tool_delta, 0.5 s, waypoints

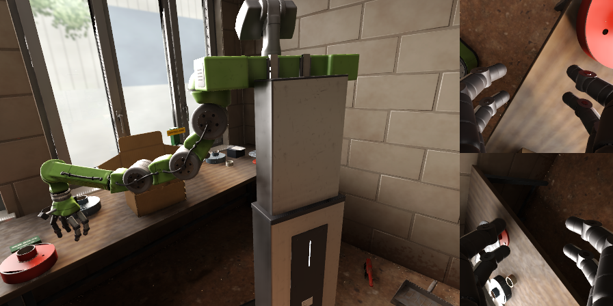R 332 440 1407, 20 77 61, -7 63 -77, 67, tips 18 -42 147, 18 41 146, -18 41 146, -18 -42 146. L -631 531 789, 0 100 0, -96 0 29, 67, tips 18 42 147, 18 -42 146, -18 -42 147, -18 41 146. Base. Camera 654, -2 29 96, 100 5 0

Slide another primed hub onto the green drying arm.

R500500500500500500499t500500500i500500500m500500500r500500500 L500500500t500500500i500500500r500500500 B493628375
